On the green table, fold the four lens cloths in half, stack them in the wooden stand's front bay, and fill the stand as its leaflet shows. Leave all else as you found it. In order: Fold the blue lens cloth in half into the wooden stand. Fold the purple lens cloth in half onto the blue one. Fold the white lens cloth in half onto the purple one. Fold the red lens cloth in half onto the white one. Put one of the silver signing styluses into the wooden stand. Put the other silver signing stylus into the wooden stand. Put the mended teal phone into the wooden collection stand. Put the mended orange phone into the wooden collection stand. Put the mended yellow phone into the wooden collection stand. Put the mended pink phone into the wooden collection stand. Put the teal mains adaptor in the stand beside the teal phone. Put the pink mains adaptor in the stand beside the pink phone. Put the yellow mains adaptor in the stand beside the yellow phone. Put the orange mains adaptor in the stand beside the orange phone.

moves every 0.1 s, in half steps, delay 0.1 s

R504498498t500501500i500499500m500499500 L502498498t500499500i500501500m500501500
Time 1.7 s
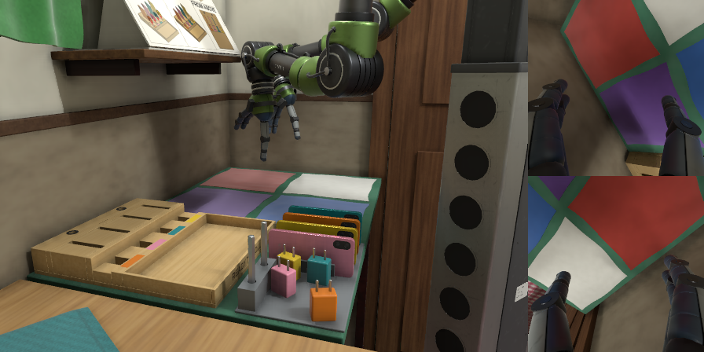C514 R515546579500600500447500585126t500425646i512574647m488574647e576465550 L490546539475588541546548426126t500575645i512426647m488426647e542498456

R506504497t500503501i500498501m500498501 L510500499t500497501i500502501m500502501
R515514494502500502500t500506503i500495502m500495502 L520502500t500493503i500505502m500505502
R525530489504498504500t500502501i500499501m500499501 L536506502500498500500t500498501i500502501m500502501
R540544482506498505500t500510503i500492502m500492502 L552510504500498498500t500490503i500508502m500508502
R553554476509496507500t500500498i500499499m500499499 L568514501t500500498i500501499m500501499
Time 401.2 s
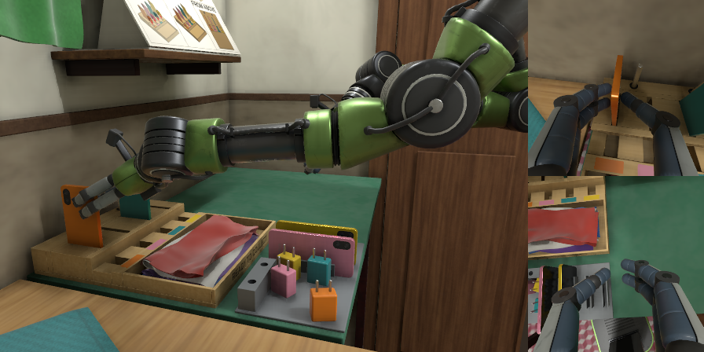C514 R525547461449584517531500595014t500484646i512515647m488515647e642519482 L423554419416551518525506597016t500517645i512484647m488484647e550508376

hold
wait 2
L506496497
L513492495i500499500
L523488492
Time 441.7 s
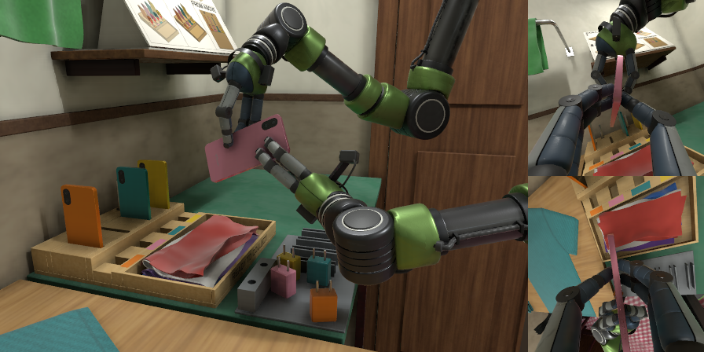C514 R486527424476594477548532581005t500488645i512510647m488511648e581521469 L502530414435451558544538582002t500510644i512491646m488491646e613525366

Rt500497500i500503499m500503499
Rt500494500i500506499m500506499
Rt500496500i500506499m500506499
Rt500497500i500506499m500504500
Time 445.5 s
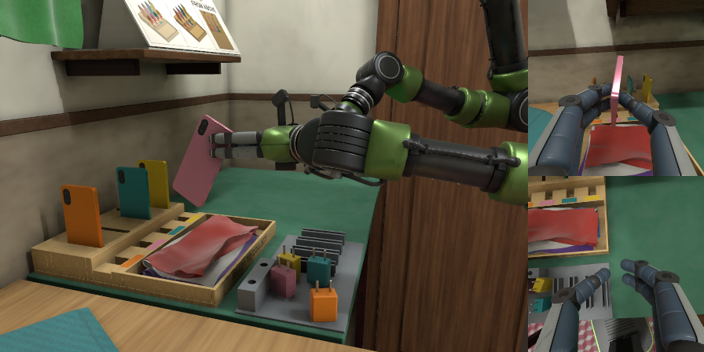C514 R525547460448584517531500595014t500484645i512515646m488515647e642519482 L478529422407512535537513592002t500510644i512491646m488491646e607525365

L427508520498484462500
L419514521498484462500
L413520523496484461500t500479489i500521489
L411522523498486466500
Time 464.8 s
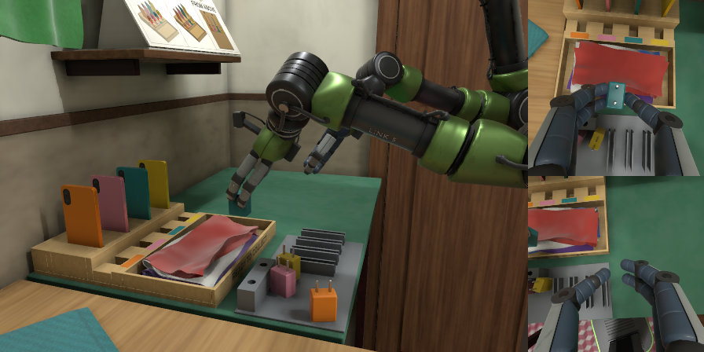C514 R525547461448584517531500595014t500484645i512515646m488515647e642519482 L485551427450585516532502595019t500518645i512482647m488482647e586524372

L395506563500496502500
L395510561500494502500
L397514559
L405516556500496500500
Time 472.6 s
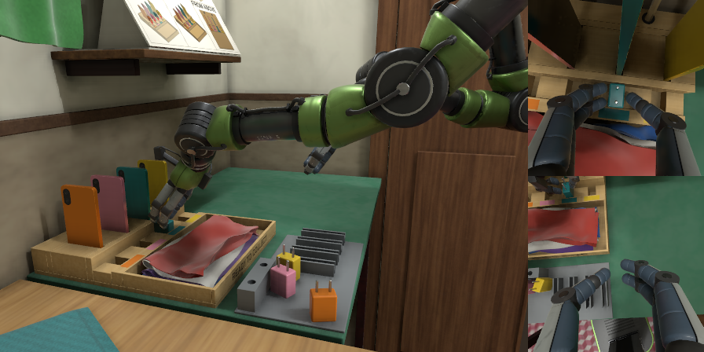C514 R525547461448584517531500595014t500484645i512515646m488515647e642519482 L448569449449585513528503596027t500523646i512479647m488479646e550505390

L545434459500506500500
L558440446500510500500m500499500
L569454435502512500500
L576466430502516500500
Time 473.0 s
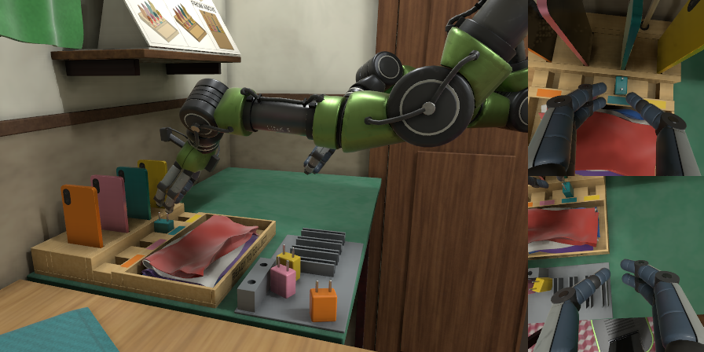C514 R525547461448584517531500595014t500484645i512515646m488515647e642519482 L455559443449585515532503595027t500523646i512479647m488479647e559513384

L582474426502518500500
L587478423502522502500
L591484419502522502500
L591488417502524500500
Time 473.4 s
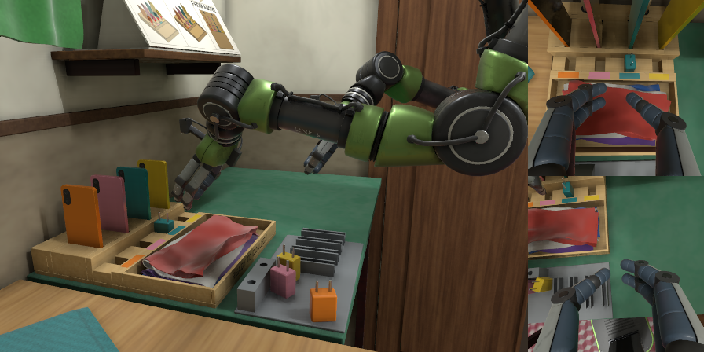C514 R525547461448584517531500595014t500484645i512515646m488515647e642519482 L468554431450584521541502591027t500523646i512479647m488478647e572519376

L591494419502524500500
L591498419502524500500
L593506418502524500500
L593512418502524500500
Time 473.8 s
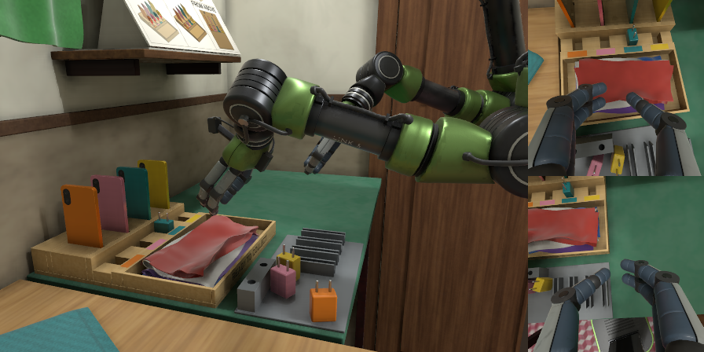C514 R525547460448584517531500595014t500484645i512515646m488515647e642519482 L483553418453583528553501585027t500523646i512479647m488478647e584523370

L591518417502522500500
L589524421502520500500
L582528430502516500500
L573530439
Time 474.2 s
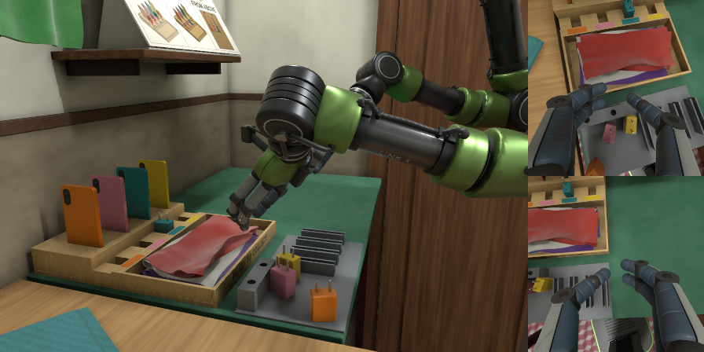C514 R525547460448584517531500595014t500484645i512515646m488515647e642519482 L497556405456583535563500578027t500523646i512479647m488478647e597525366

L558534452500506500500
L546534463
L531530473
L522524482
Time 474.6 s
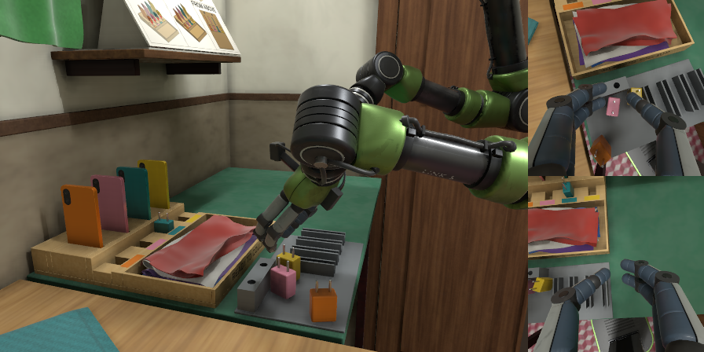C514 R525547460448584517531500595014t500484645i512515646m488515647e642519482 L506562397457583537565500576027t500523646i512479647m488478647e605525366

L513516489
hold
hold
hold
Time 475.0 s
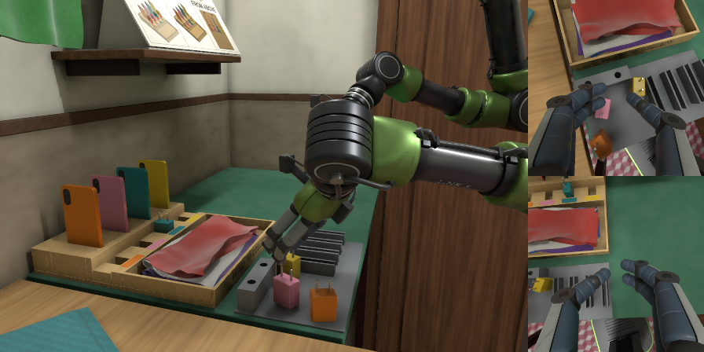C514 R525547460448584517531500595014t500484645i512515646m488515647e642519482 L508564396458583537565500576027t500523646i512479647m488478647e606525366

hold
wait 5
L502496496
L503494492
L503492488
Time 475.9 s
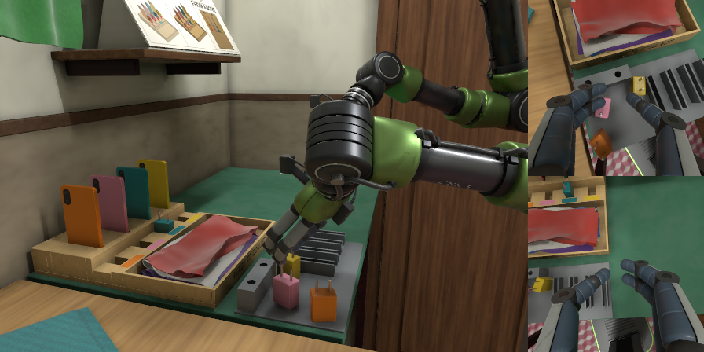C514 R525547460448584517531500595014t500484645i512515646m488515647e642519482 L508564395458583536565500576027t500523646i512479647m488478647e606525366

L504494484502500500500
L504496478
L503500474502502502500
L503504474
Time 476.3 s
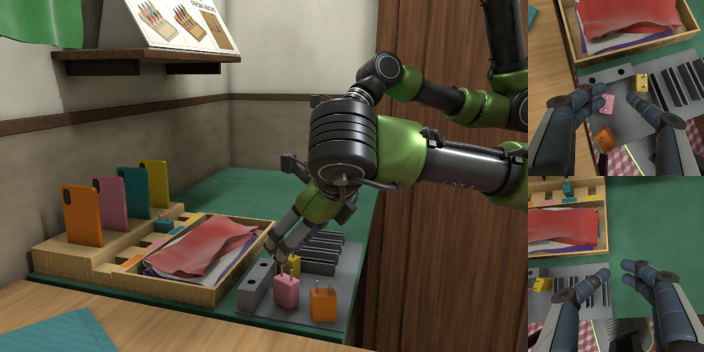C514 R525547460448584517531500595014t500484645i512515646m488515647e642519482 L508563392457582537566500575027t500523646i512479647m488478647e606525366

L505506476
L504506482
L503506486
hold
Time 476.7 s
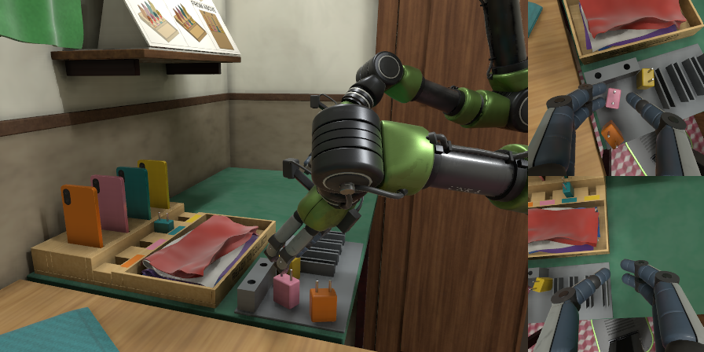C514 R525547460448584517531500595014t500484645i512515646m488515647e642519482 L509565389457582538566500575027t500523646i512479647m488478647e606525367

L502502496
hold
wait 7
L502504500502500500500
L502508500
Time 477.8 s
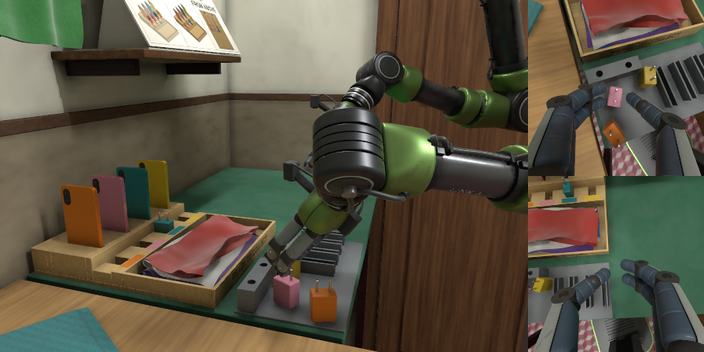C514 R525547460448584517531500595014t500484645i512515646m488515647e642519482 L509565388457582538566500575027t500523646i512479647m488478647e606525367

L502512500
L502514500
L502514498
L502514498
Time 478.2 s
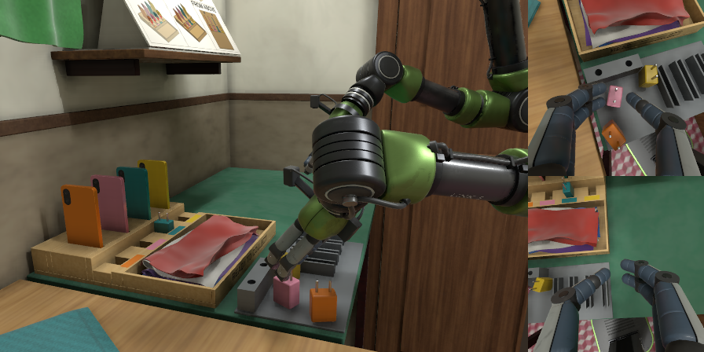C514 R525547460448584517531500595014t500484645i512515646m488515647e642519482 L509567388457582538566499575027t500523646i512479647m488478647e606525367

L502514500
L502514500
L502514500
L500514500
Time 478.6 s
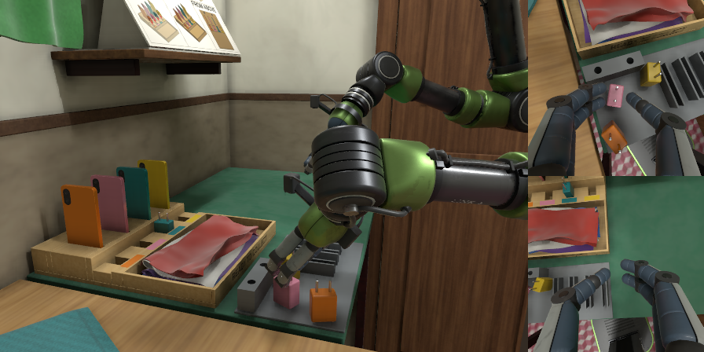C514 R525547460448584517531500595014t500484645i512515646m488515647e642519482 L509570388457582538566499575027t500523646i512479647m488478647e607525367

L500514500
L500514500
L502514500
L502514500
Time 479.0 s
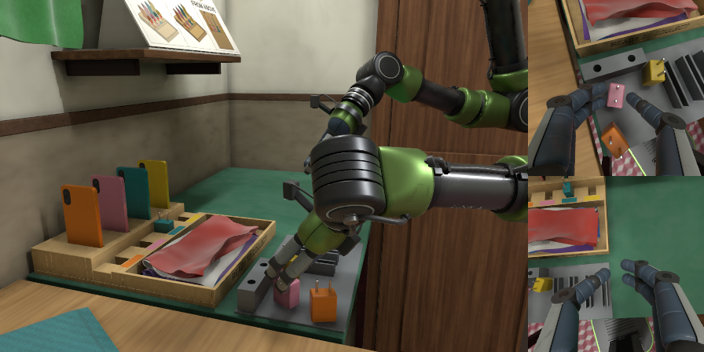C514 R525547460448584517531500595014t500484645i512515646m488515647e642519482 L509572388457582538566499575027t500523646i512479647m488478647e606525367

L502514500
L502514500
L502512500
hold
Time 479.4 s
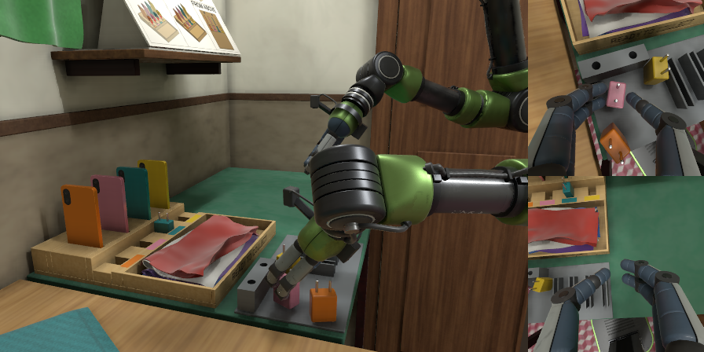C514 R525547460448584517531500595014t500484645i512515646m488515647e642519482 L509575388457582538566499575027t500523646i512479647m488478647e606525367

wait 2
Lt500499500i500501500m500501500
Lt500494500i500506500m500505500
hold
Lt500494500i500506500m500505500
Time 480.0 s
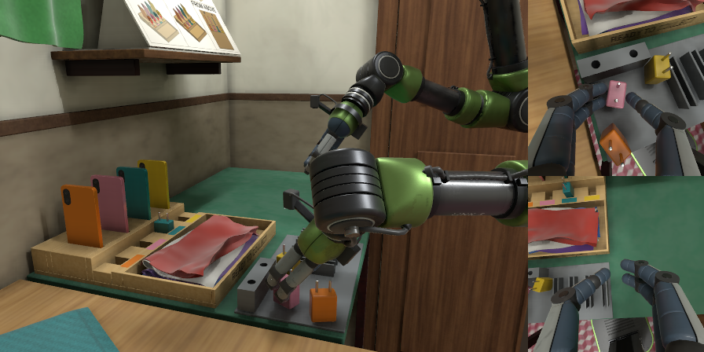C514 R525547460448584517531500595014t500484645i512515646m488515647e642519482 L509575388457582538566499575023t500520646i512481647m488480647e606525367

Lt500498499i500502499m500502499
Lt500492497i500506498m500506498
Lt500487494i500510496m500510496
Lt500484493i500512495m500512495
Lm500512496
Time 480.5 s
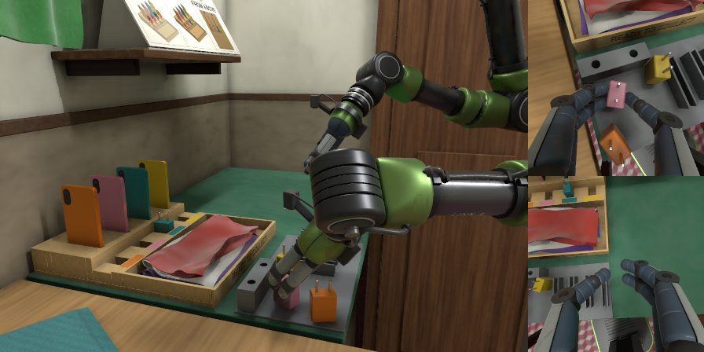C514 R525547460448584517531500595014t500484645i512515646m488515647e642519482 L509575388457582538566499575019t500518645i512482647m488481647e606525367

Li500513495
Lm500513496
Lt500486495
hold
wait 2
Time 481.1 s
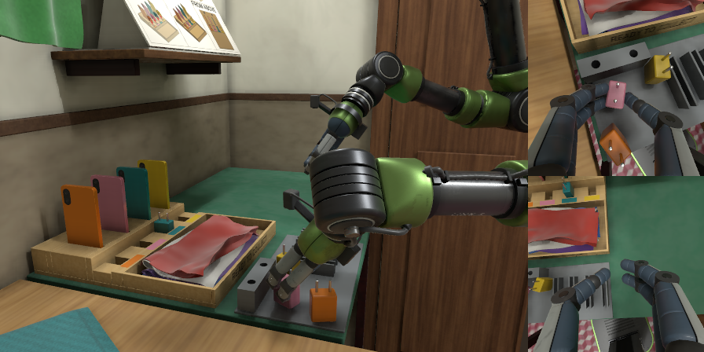C514 R525547460448584517531500595014t500484645i512515646m488515647e642519482 L509575388457582538566499575019t500518645i512483647m488481647e606525367

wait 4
L502492500
L502484500
L502472500500498502500
L502462500500496502500
L502448502500492500500
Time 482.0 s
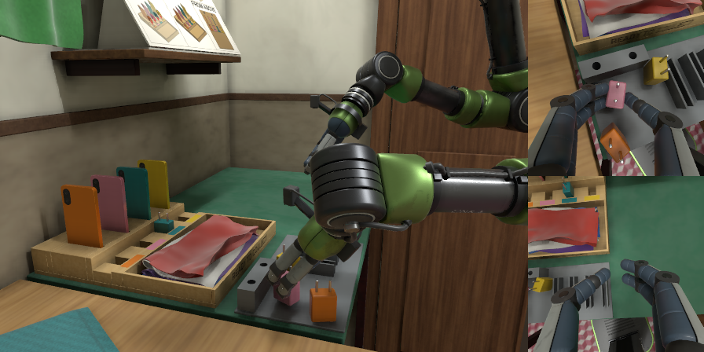C514 R525547460448584517531500595014t500484645i512515646m488515647e642519482 L509573388457582538566500575019t500518645i512483647m488481647e607525367

L498436504500488500500
L489426511498484500500
L476424520498480502500
L461436530498478502500
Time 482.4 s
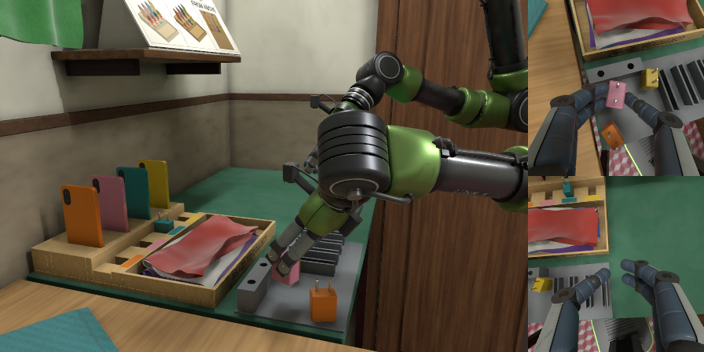C514 R525547460448584517531500595014t500484645i512515646m488515647e642519482 L508563389454582534560500580019t500518645i512483647m488481647e608525367

L448450539500478502500
L430464549500478502500
L415474557500478502500
L403480564498480502500
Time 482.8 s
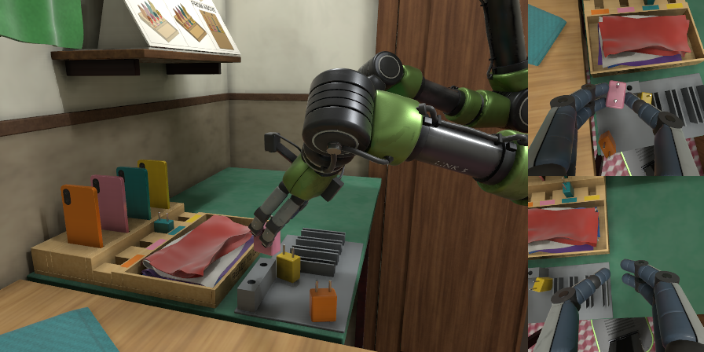C514 R525547460448584517531500595014t500484645i512515646m488515647e642519482 L498555395450582527550502587019t500518645i512483647m488481647e601525366

L396484569498480502500
L396488571500482502500
L396492569500482502500
L398498569500484502500
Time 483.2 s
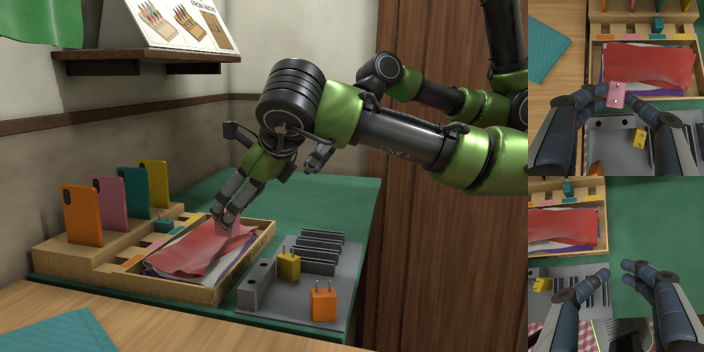C514 R525547460448584517531500595014t500484645i512515646m488515647e642519482 L482553406447582521540503592019t500518645i512483647m488481647e586524368

L396504567500484502500
L396508569500484502500
L396510567498484502500
L402514566498486502500
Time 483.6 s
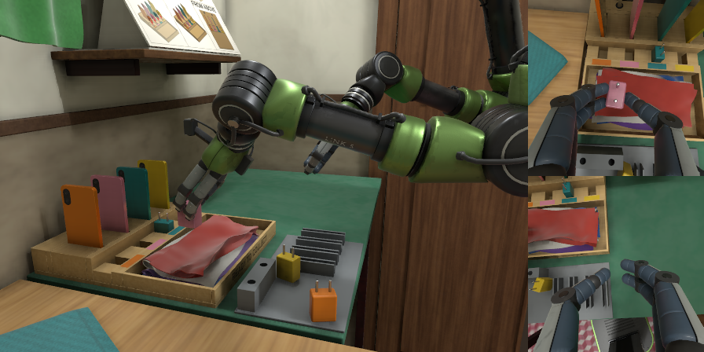C514 R525547460448584517531500595014t500484645i512515646m488515647e642519482 L464554417445582515531503595019t500518645i512483647m488481647e571519374

L409516559500490502500
L422520552500494502500
L433524543
L448528533
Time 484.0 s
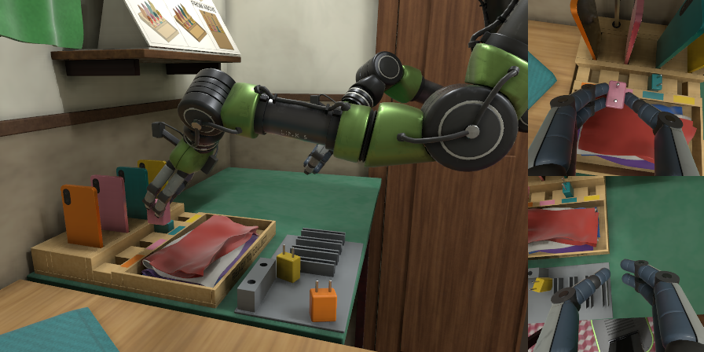C514 R525547461448584517531500595014t500484645i512515646m488515647e642519482 L450556427444582512526504597019t500518645i512483647m488481647e558513380

L459530524
L472528517
L483522512
L491514505
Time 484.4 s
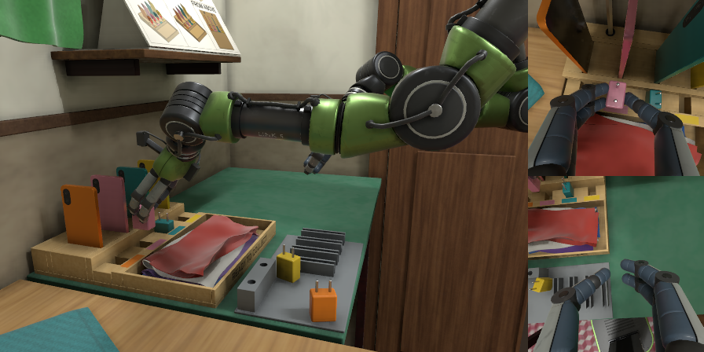C514 R525547461448584517531500595014t500484645i512515646m488515647e642519482 L443561431444582511526504597019t500518645i512483647m488481647e552508382

L498506502
hold
hold
hold
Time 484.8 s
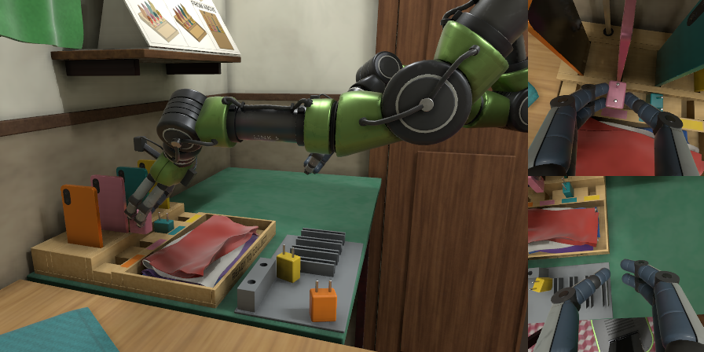C514 R525547461448584517531500595014t500484645i512515646m488515647e642519482 L442563432443582512526504597019t500518645i512483647m488481647e551508382

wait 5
L502498500500498500500
hold
L502500500
L502502500498500500500
L502504498
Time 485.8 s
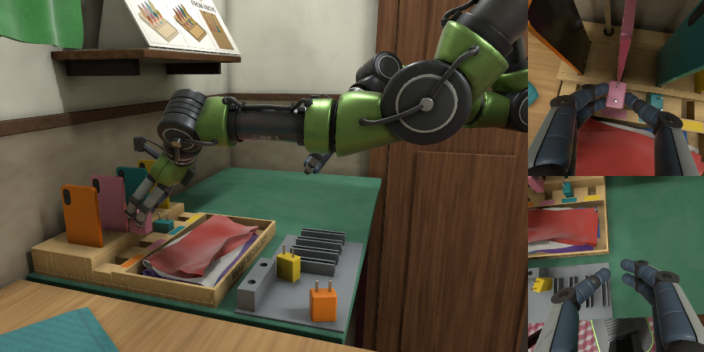C514 R525547461448584517531500595014t500484645i512515646m488515647e642519482 L442563432443582511525504597019t500518645i512483647m488481647e551508383

L502506498
L502508498
L502510500
L502512500
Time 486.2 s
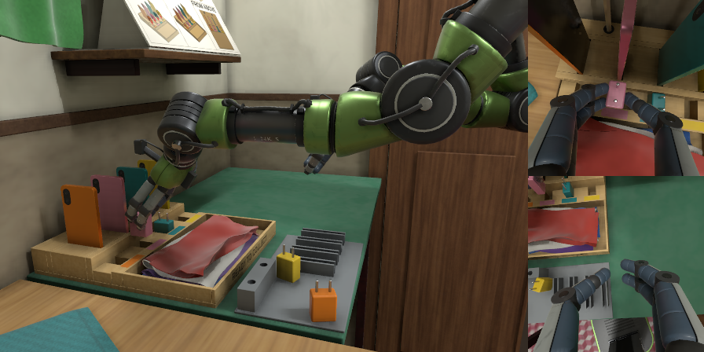C514 R525547461448584517531500595014t500484645i512515646m488515647e642519482 L442565432444582510525505597019t500518645i512483647m488481647e551508383

L502512500
L502514498
L502514498
L502512498
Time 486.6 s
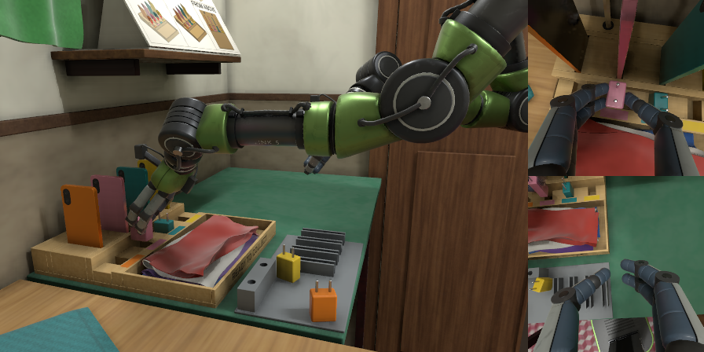C514 R525547461448584517531500595014t500484645i512515646m488515647e642519482 L442567432444582511525505597019t500518645i512483647m488481647e551507383

L502512498
L502514500
L502514500
L502514500
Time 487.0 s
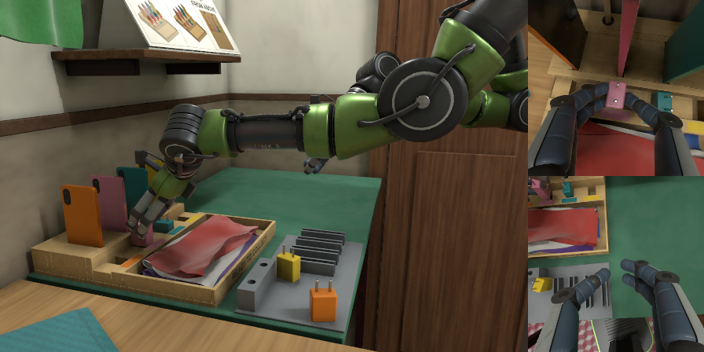C514 R525547461448584517531500595014t500484645i512515646m488515647e642519482 L442570432443582510525505597019t500518645i512483647m488481647e550507383

L502514498t500487495i500514495m500513495
L502498498
hold
hold
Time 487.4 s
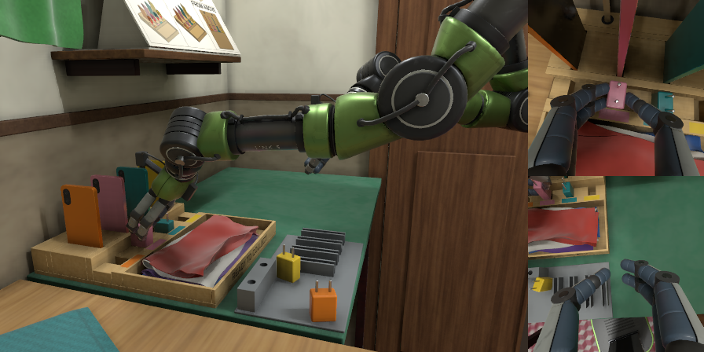C514 R525547461448584517531500595014t500484645i512515646m488515647e642519482 L442570432443582510525505597019t500518645i512483646m488482646e550507383

hold
hold
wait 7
L502496498
L502494498502500498500
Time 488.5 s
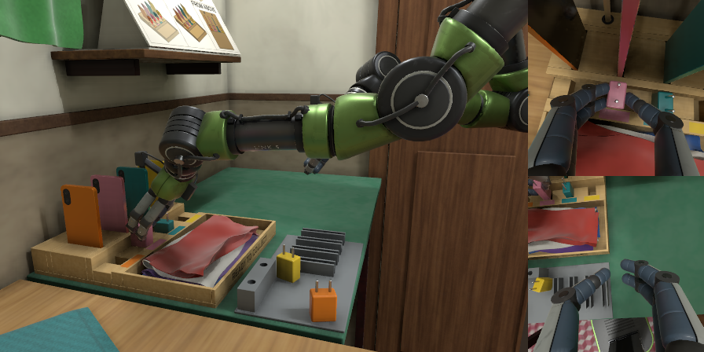C514 R525547461448584517531500595014t500484645i512515646m488515647e642519482 L442570432444582511525505597019t500518645i512483646m488482646e550507383

L502492500504500498500
L502492500506500499500
L502494500506500499500
L504496498508500499500
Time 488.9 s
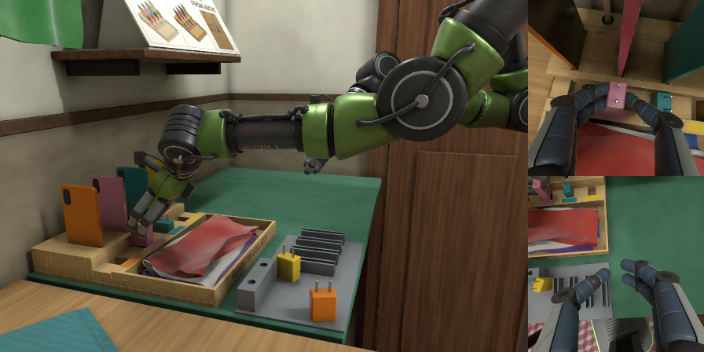C514 R525547461448584517531500595014t500484645i512515646m488515647e642519482 L442569432444582512525503597019t500518645i512483646m488482646e550507383

L504498498
L502500498
L502504498
L502506500
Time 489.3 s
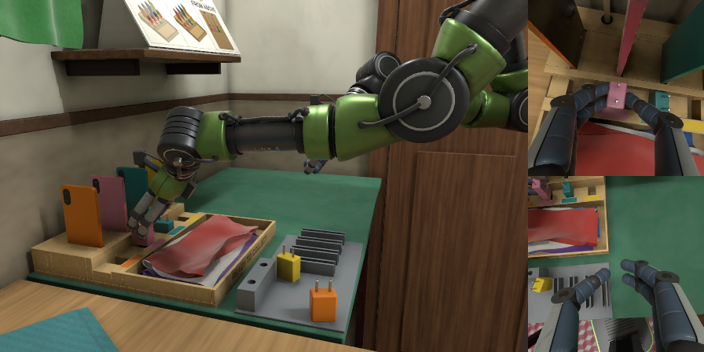C514 R525547461448584517531500595014t500484645i512515646m488515647e642519482 L442569432445582515525500597019t500518645i512483646m488482646e550507382

L502510500
L502512500
L502512498
L502514498
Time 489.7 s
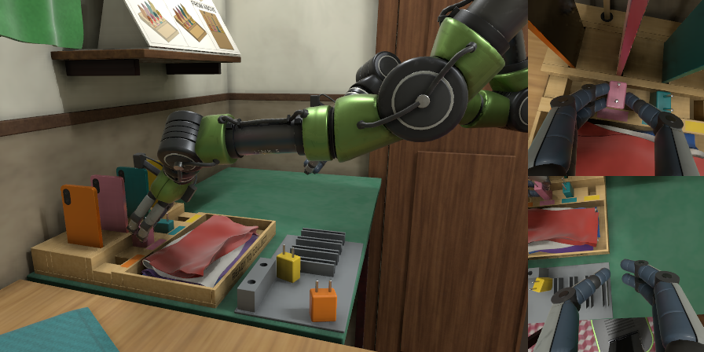C514 R525547461448584517531500595014t500484645i512515646m488515647e642519482 L442571432445582515525499597019t500518645i512483646m488482646e550507382

L502514498
L502514498
L502512500
L502510500
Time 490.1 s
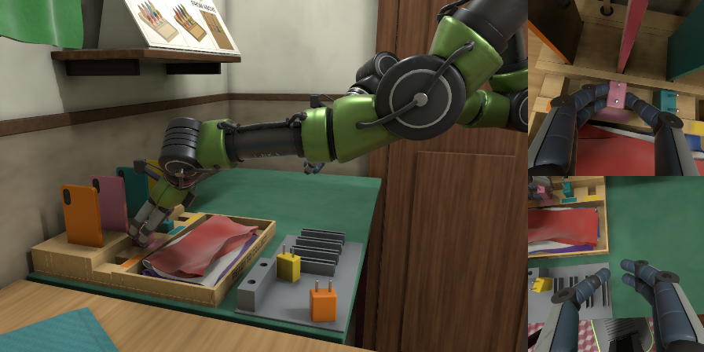C514 R525547461448584517531500595014t500484645i512515646m488515647e642519482 L442573432445582515525500597019t500518645i512483646m488482646e549506382

L502498500
hold
hold
hold
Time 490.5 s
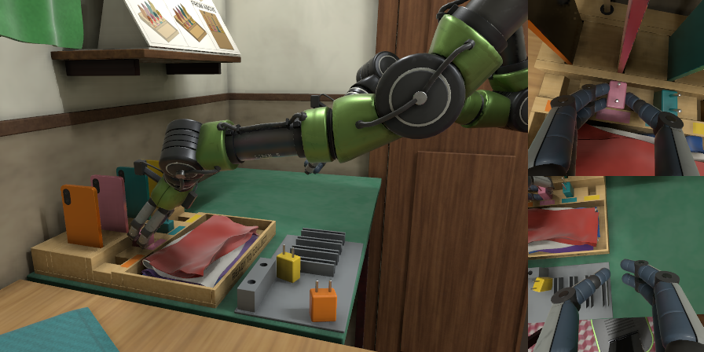C514 R525547461448584517531500595014t500484645i512515646m488515647e642519482 L442573432445582515525500597019t500519645i512483646m488482646e549506382

hold
hold
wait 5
Lt500487496i500512496m500511497
Lt500494498i500506498m500505498
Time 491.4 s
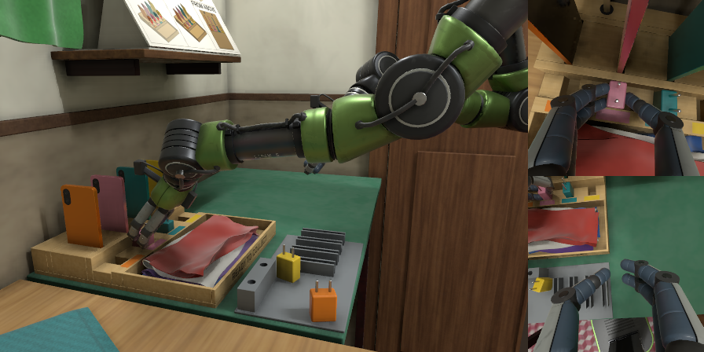C514 R525547461448584517531500595014t500484645i512515646m488515647e642519482 L442573432445582515525499597019t500519645i512483646m488482646e549506382

Lt500501500i500499500m500499500
Lt500501500i500498500m500498500
Lt500502500i500497500m500497500
Lm500498500
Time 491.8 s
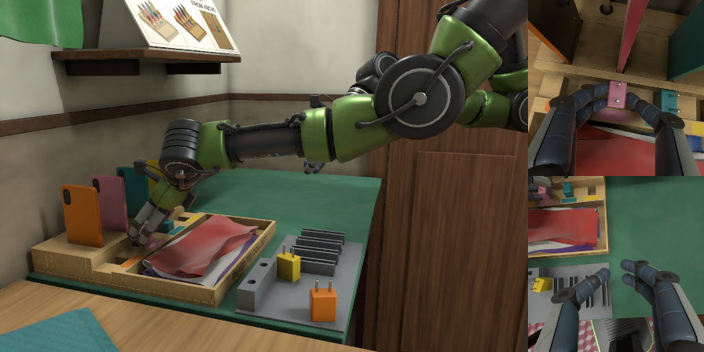C514 R525547461448584517531500595014t500484645i512515646m488515647e642519482 L442573432445582515525499597023t500521645i512481647m488481646e549506382

Li500499500
hold
Lm500499500
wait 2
L502490498
L502482498
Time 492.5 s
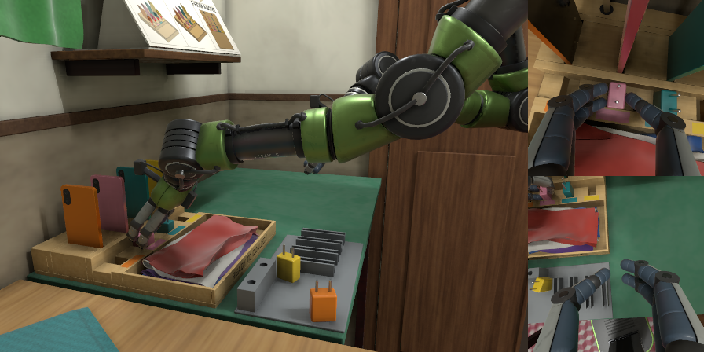C514 R525547461448584517531500595014t500484645i512515646m488515647e642519482 L442573432445582515525499597025t500522645i512480646m488479646e549506382

L504468498m500501501
L508456497m500501500
L523442492500502500500i500499500
L538432488500504500500m500499500
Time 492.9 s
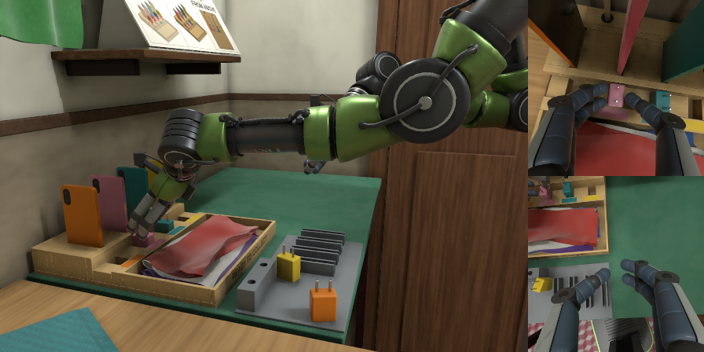C514 R525547461448584517531500595014t500484645i512515646m488515647e642519482 L443567431445582515525499597024t500522645i512480646m488480646e552508381

L558432480500508500500t500501500i500498500
L573440474500510500500
L590454468500514500500
L599466462500518500500
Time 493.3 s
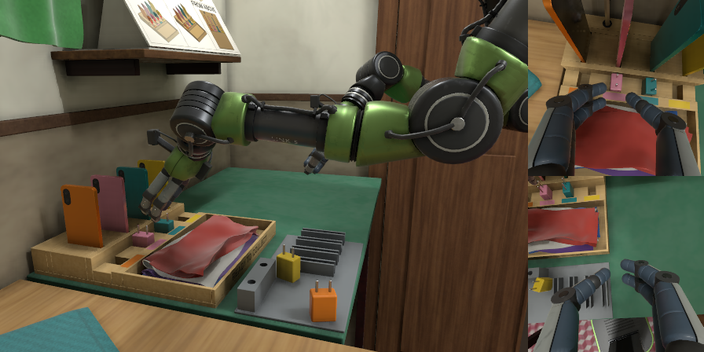C514 R525547461448584517531500595014t500484645i512515646m488515647e642519482 L454557428446582518530499595027t500522645i512479647m488479646e562515378

L609474461498520500500
L613480460498522498500
L617486458498524498500
L617492458500524498500
